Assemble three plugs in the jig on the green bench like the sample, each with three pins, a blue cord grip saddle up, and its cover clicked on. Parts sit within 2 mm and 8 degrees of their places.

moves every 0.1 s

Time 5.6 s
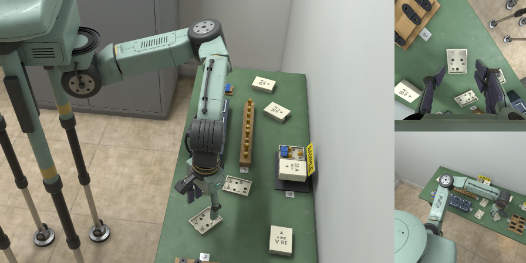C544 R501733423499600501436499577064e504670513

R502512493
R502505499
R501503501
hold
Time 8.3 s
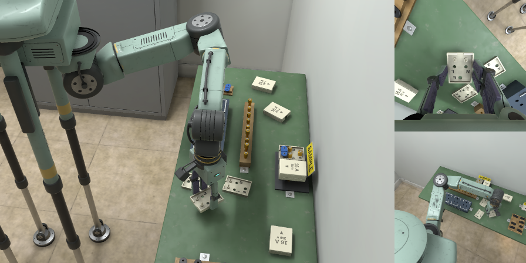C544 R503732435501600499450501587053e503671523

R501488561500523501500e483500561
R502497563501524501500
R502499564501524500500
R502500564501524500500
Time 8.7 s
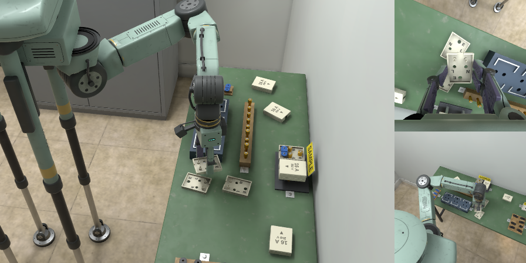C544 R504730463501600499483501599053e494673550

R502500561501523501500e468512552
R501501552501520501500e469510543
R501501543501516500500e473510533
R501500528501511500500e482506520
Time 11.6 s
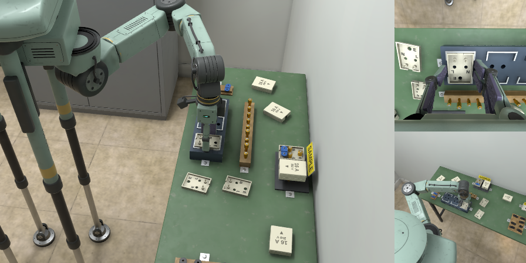C544 R505735486500600500514500599060e479681572

hold
R500499500
R500493500
R500487499501500500504
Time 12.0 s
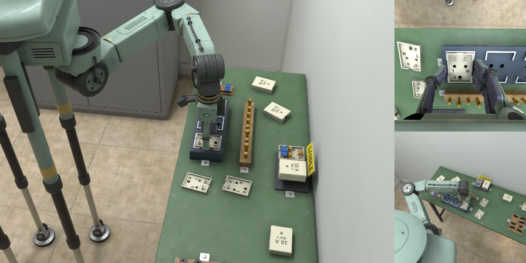C544 R505733486500600500514500599060e478681572

R499485494501501500500
R497487486500503500500
R493492470500505501500
R489498454500508500500e530492463
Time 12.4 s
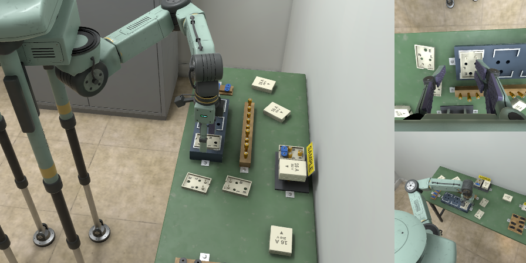C544 R502728476500600500519500598064e483678567

R487503446500509500500e532491457
R487506447500509500500
R490514458499507500500
R493520471499505500500
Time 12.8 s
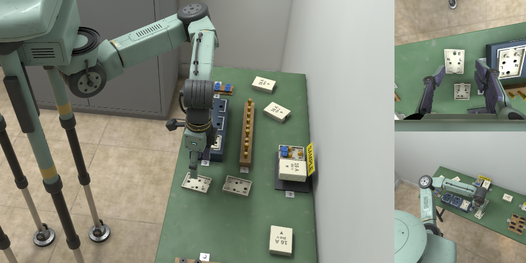C544 R497733456500600500531500595064e496676547

R496517485
R499510494499501500500
R500505499
R500503500
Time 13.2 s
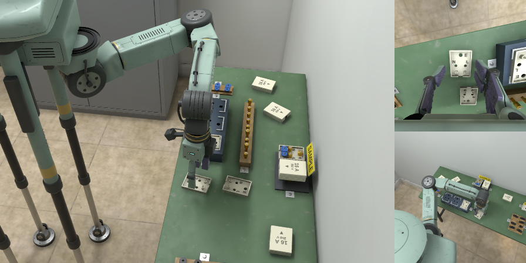C544 R497737453500600500533500594064e498679544

hold
hold
hold
R500507500
R500514501
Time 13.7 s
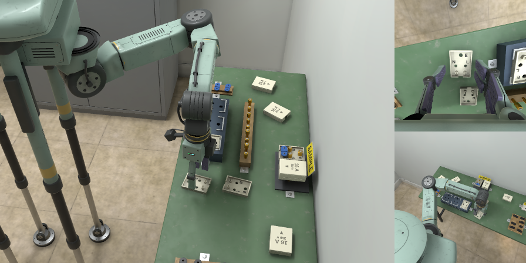C544 R497738453500600500533500594064e498680544

R499516501e500504500
R500512500
R500506500
hold
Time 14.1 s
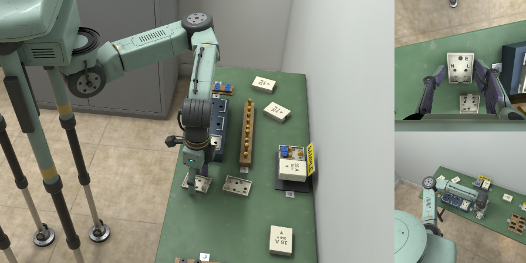C544 R496743453500600500533500594064e498681544

hold
R500500500500500500485
hold
hold
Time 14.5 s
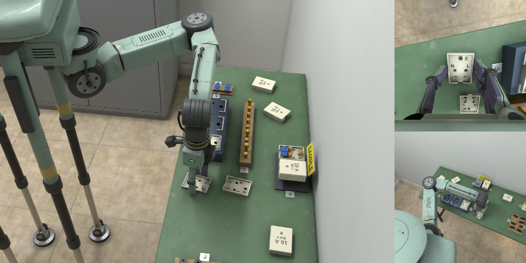C544 R496743453500600500533500594054e498681544

hold
hold
hold
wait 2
R500493501500502500500
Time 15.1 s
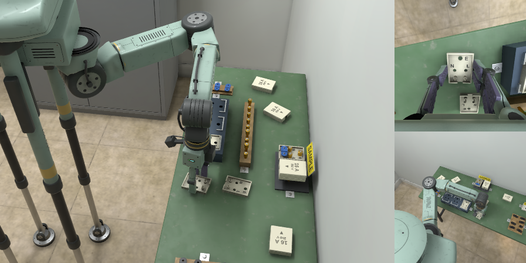C544 R496743454499600500533500594053e498681544

R501485504500505500500
R502473513500514500500
R504465522500524500500
R505470528500532500500
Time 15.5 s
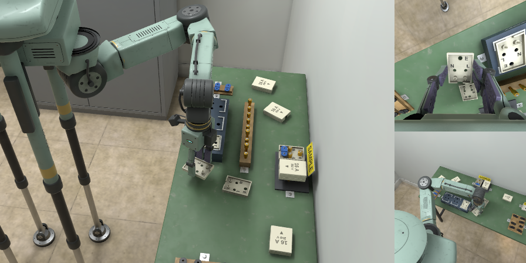C544 R498731460500600499557501582053e495679549

R506483531501535500500e485503527
R506493532501536500500e484507527
R506498532501537500500e483509527
R506500532500537500500e479499526
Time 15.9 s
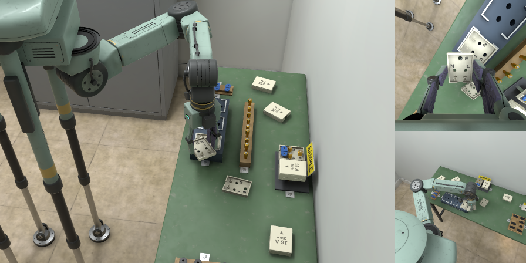C544 R501728474500600499592500540053e488681561

R505500531500536500500e478498525
R505500532501537500500e479504524
R506500532501537500500e477498523
R506500532500537500500e475498523
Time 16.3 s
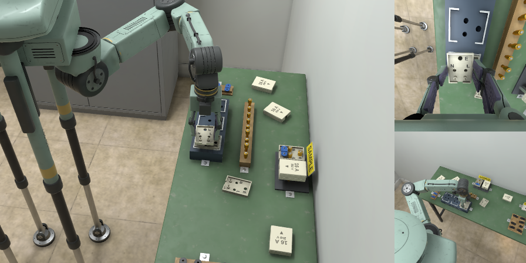C544 R503728488500600500599500487053e479681572

R506500532500537500500e474496522
R506500532500537500500e474496520
R506500532501537500500e477504518
R506500531501537499500e476501517
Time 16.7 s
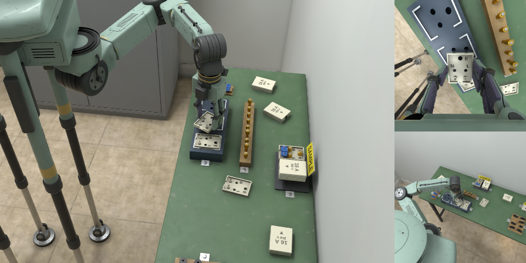C544 R506728502500600500577500436053e468681581

R506500531500537499500e474494515
R506500531500537500500e477503514
R506500532500537500500e477501512
R506500532501537500500e477496511
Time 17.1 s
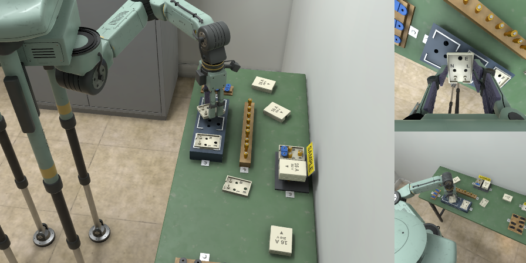C544 R509728516500600500532500405053e457681588

R505500530501535500500e481501509
R505501526500531500500e484507508
R504503521500525500500
R502505514501516500500
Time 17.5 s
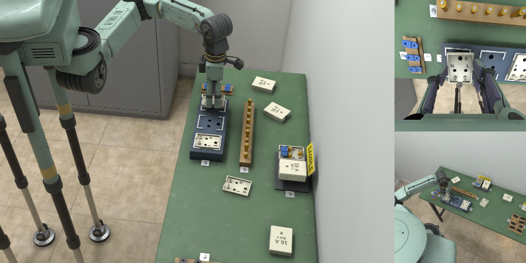C544 R510729526500600500491500400053e450683591

R501507507501508500500
R501506502
R500503500
R500501499
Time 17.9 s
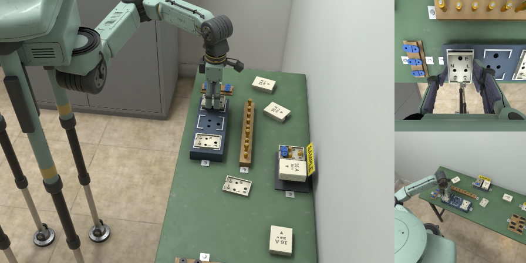C544 R511731527500600501486500401053e449685591

hold
R500500500
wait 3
R501501500494501505500
R502502501489501509500
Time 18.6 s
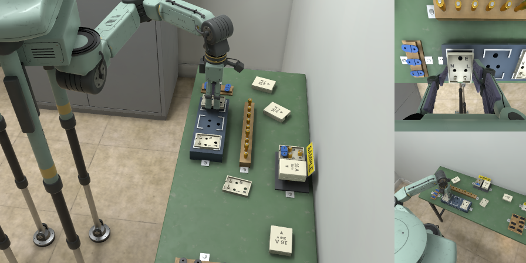C544 R511731527497600497486497401053e449687591

R502504501492500508500
R501506501497500504500
R502505500
R503502500500500499500
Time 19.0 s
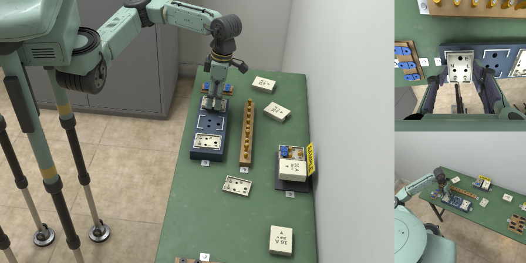C544 R511733528490599490486488402053e450690591

R501502500499499495500e492502503
R500503500499499491500
R500502502499500493500
R501501503501500497500
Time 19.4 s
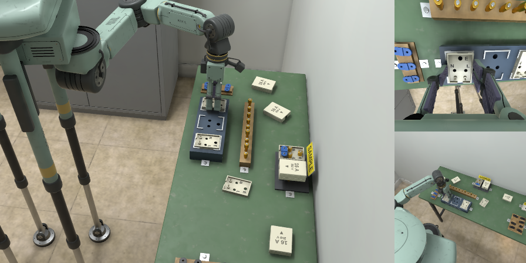C544 R511734528498599489486489402053e446692593

R501502501506500499500
R500503499511500498500
R500502499509501498500
hold
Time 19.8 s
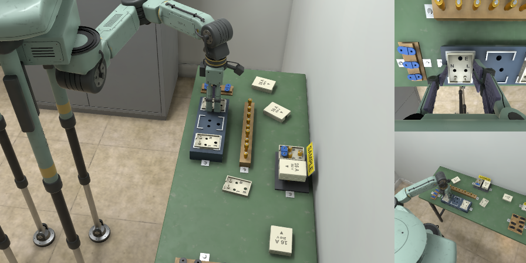C544 R511734528500600500486500401053e449688592

hold
R500500500
R499501499501500500510
R499501499500500500506
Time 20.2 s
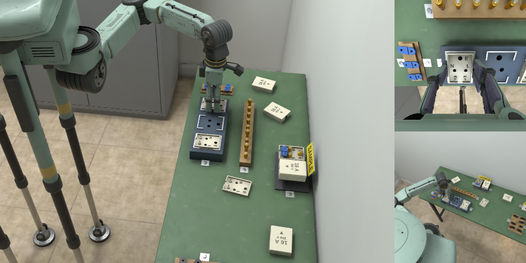C544 R511734527500600500486500401057e449688592

R500500500500500500500
hold
R500498500e499494500
R500492500
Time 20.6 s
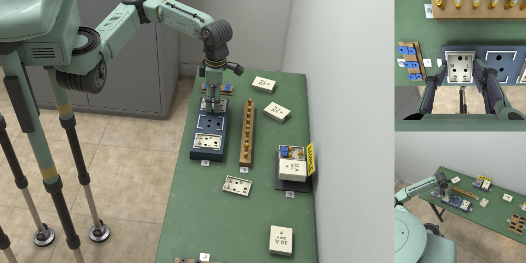C544 R511734527500600500486500401060e449687592

R500485499500500500504
R501482496
R502484489500501500500e507479495
R505490472500502500500e519471488
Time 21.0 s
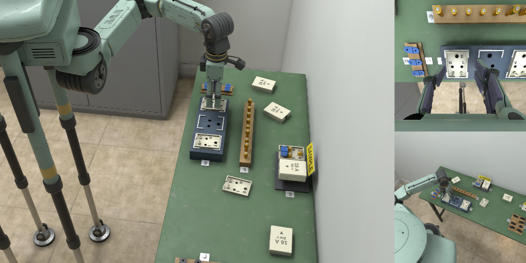C544 R512727524500600500485500401064e451681590

R509496453500503500500e536478480
R511501441500504501500e548487472
R512501438500504500500e550492467
R512500435499504500500e551494460
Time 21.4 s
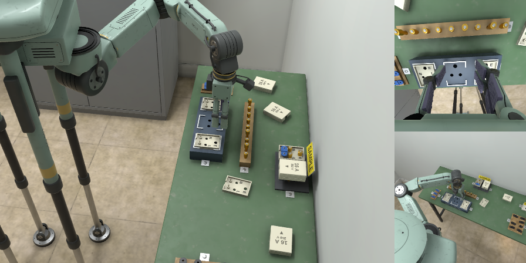C544 R516727498500600501479501402064e469674579

R512499435499505500500e547493457
R512500435499505499500e544495453
R512501437499504499500e539497451
R512504437499504500500e536500448
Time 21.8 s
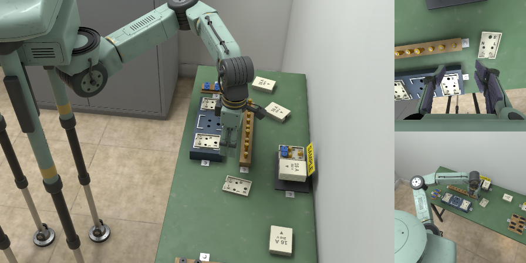C544 R521727470500600500473500404064e489671558

R511509441500504500500e530503451
R509518451500504499500e524508457
R507524466e516512470
R504520482499501499500e508511486
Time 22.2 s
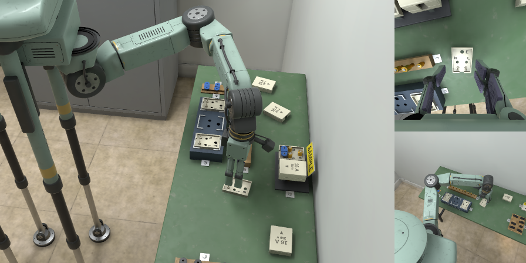C544 R524734451500600501468501405064e500674538

R502512494e503508496
R501506499e500504502
R500503500499500500500
R500501501
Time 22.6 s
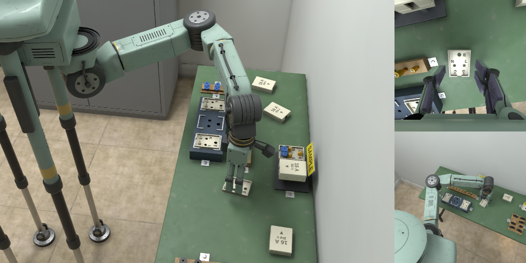C544 R524737450500600500468500405064e500676537

hold
hold
hold
R501508500
R502515501
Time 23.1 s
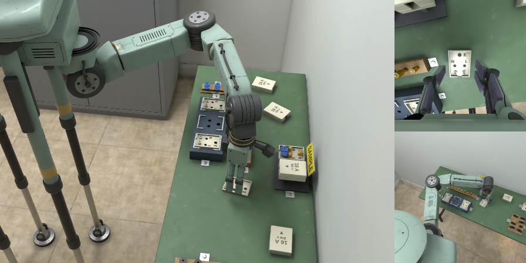C544 R525738450500600500468500405064e500677538

R502515501
R501511500
R500507500
hold
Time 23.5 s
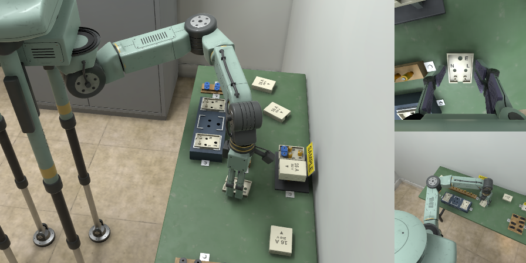C544 R525743451500600500468500405064e501680538

hold
R500499500500500500485
hold
R500500500
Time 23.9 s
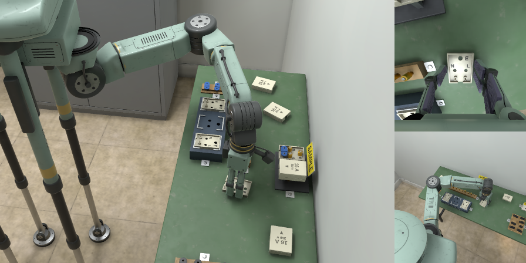C544 R525743451500600500468500405056e501680538

hold
hold
hold
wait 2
R499494502500499500500
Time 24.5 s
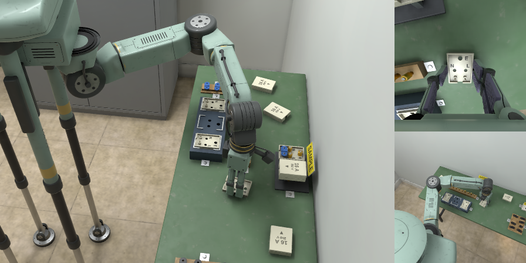C544 R525743451500600500468500405053e501680538

R498487507e496489506
R493475521500498500500
R488466536500497500500
R485467548500496500500e474484543
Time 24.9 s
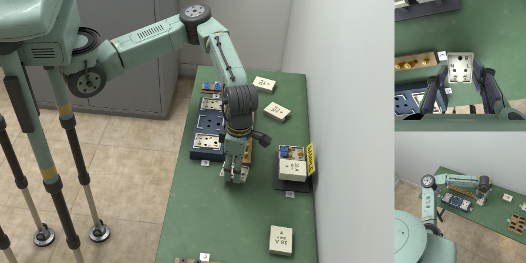C544 R522733459501600499471500404053e496674546

R483475555501495501500e468486547
R482486558501494501500e464495549
R482496556500495501500e462502546
R482500555500495501500e459505544
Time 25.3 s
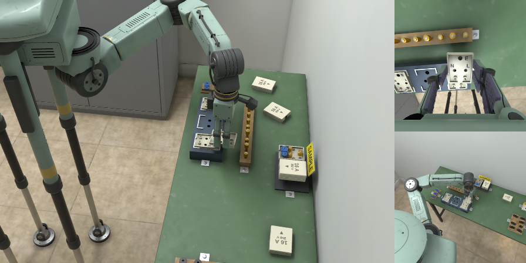C544 R515726484501600499479500402053e481672568

R482501554501495501500e457505540
R485504547501496501500e461505532
R488508536501497501500
R493510523501498501500
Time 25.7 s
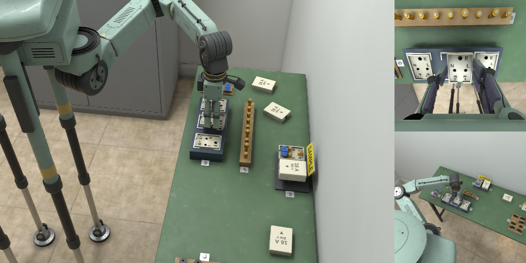C544 R509728503500600500485500401053e464674582

R496508512
R499505504500499500500
R500503501
R500502500
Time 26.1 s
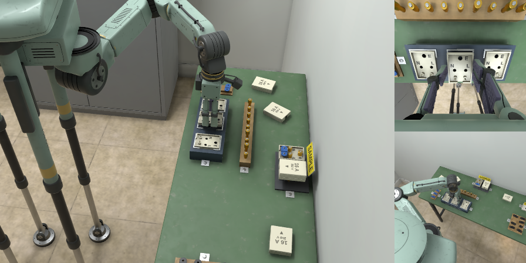C544 R508731507500600500486500401053e462676584

hold
hold
hold
R501500500495500505500
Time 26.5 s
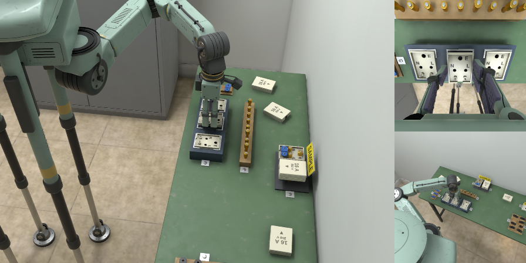C544 R508731507499600499486499401053e462677584

R501502500490500509500
R501505501492500508500
R501506500496500504500
R502504499
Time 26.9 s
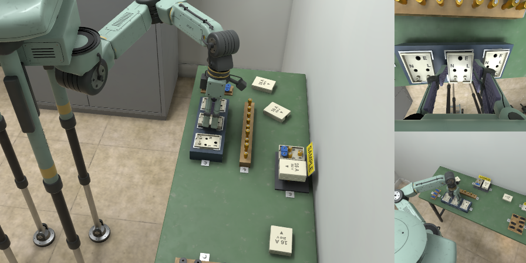C544 R508733507489599489487488402053e461683585

R503502500500500499500e499499501
R501502501500500495500e493499504
R499503501499499491500e487500506
R500502502499499493500
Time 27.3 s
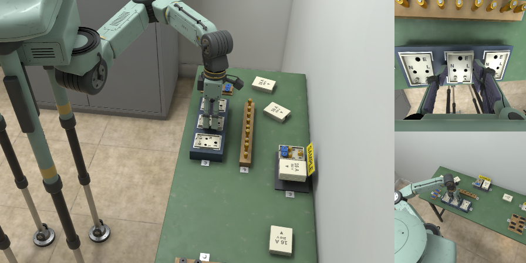C544 R508733507498599489486488402053e458683587

R500501503501500498500
R500502501507500499500
R500503499512500498500
hold
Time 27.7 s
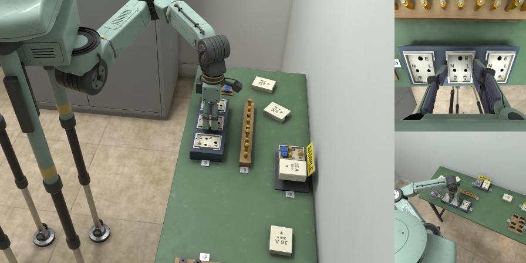C544 R508734507500600499486499401053e461679585

R500501500503500500500
hold
hold
R500500500
R499500499500500500510
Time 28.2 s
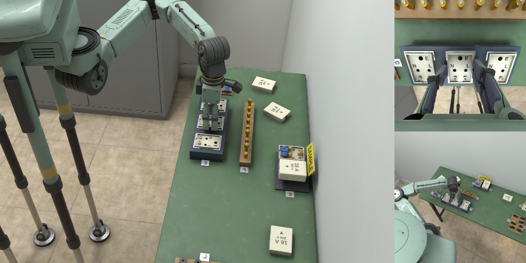C544 R508734507500600500486500401053e462678584

R499500499500500500506
hold
hold
R500499500
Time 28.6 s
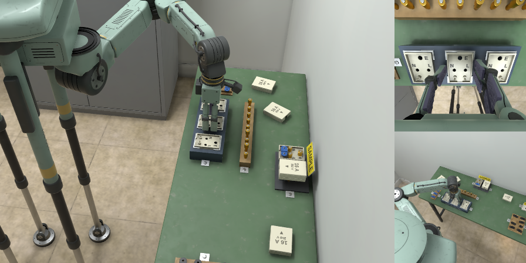C544 R508734506500600500486500401060e462678584

R500494500
R500488500
R501484499500499500500
R504484495500496500500e505488494
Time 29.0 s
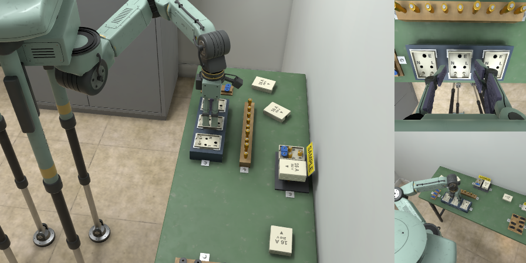C544 R508729506500600500488500401060e462676584

R513490483500487500500e517485486
R523496470500477500500e531485475
R530500461500470500500e539486466
R532500457500467500460e539487462
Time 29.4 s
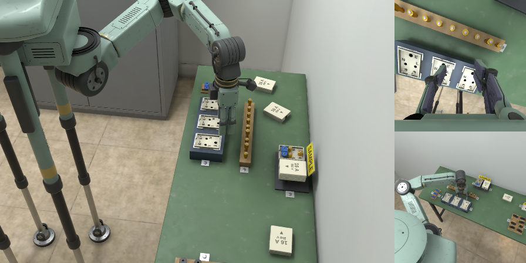C544 R518727493500600500523500403060e473670574

R532500456500466500500e537489460
R531500458500468499500e532491461
R526501466500474499500e524494467
R518502477500482499500e515497478
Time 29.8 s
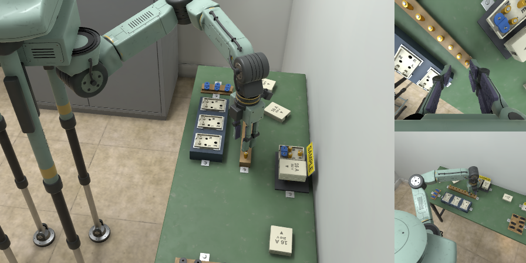C544 R530727476499600501562501421035e487666557

R510504487499490499500
R504506494499495499500
R501506499
hold
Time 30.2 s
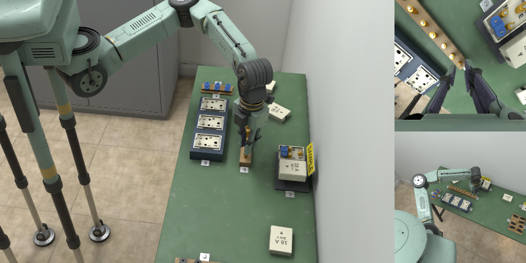C544 R532729474500600500567500426020e490667554

R500501501
hold
hold
hold
R500508500
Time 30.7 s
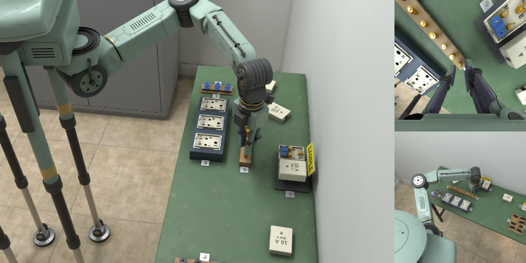C544 R532730474500600500567500426020e490667554

R501515501
R501516501
R500512500
R499506499
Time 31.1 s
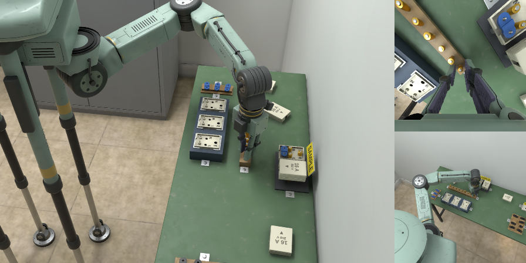C544 R532736474500600500567500426020e491670555

R500502500
hold
R500500500500500500488
hold
hold
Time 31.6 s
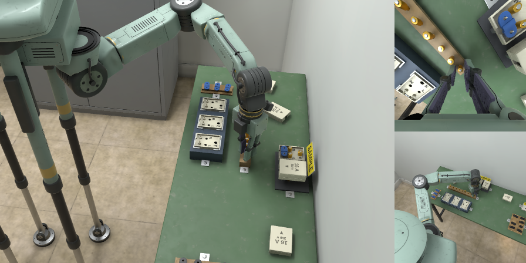C544 R532736474500600500567500426015e491671555

hold
hold
hold
R500500500500500500497
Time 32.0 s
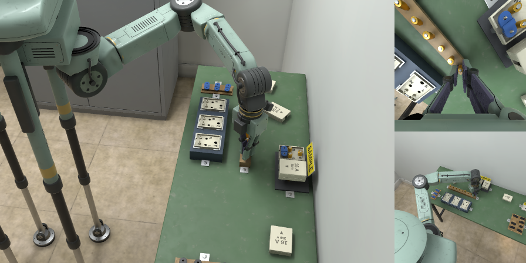C544 R532736474500600500567500426009e491671555

hold
hold
hold
hold
R500492500e498492499
